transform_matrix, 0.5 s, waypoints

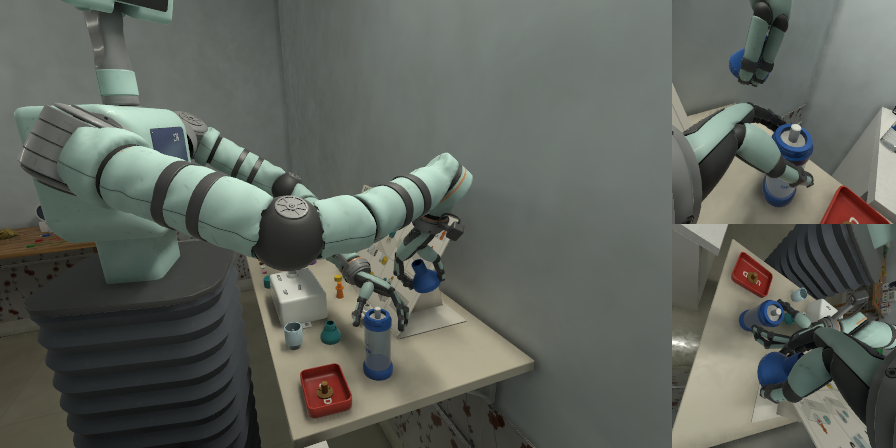R 542 -165 1097, 43 6 -90, -83 42 -37, 46, tips 13 9 105, 18 68 105, 3 68 106. L 450 -173 1019, -24 -78 -58, -96 30 0, 73, tips 12 4 105, 18 -82 105, 4 -82 105. Base. Camera 311 -740 1403, 11 95 -30, 99 -13 -4
right matrix: -0.356 -0.828 0.434 0.542 -0.905 0.421 0.062 -0.165 -0.234 -0.370 -0.899 1.097; gripper: 0.046; thumb: 0.013 0.009 0.105; index: 0.018 0.068 0.105; middle: 0.003 0.068 0.106
left matrix: -0.172 -0.955 -0.240 0.450 -0.552 0.296 -0.780 -0.173 0.816 -0.002 -0.578 1.019; gripper: 0.073; thumb: 0.012 0.004 0.105; index: 0.018 -0.082 0.105; middle: 0.004 -0.082 0.105
base: 0.000 0.000 0.000

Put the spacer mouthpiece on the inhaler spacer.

right matrix: -0.407 -0.910 0.075 0.481 -0.912 0.409 0.011 -0.172 -0.041 -0.064 -0.997 1.091; gripper: 0.032; thumb: 0.015 0.037 0.099; index: 0.017 0.052 0.102; middle: 0.003 0.057 0.103
left matrix: -0.169 -0.956 -0.242 0.450 -0.549 0.295 -0.782 -0.173 0.819 0.001 -0.574 0.967; gripper: 0.058; thumb: 0.013 -0.004 0.105; index: 0.018 -0.073 0.105; middle: 0.004 -0.074 0.105
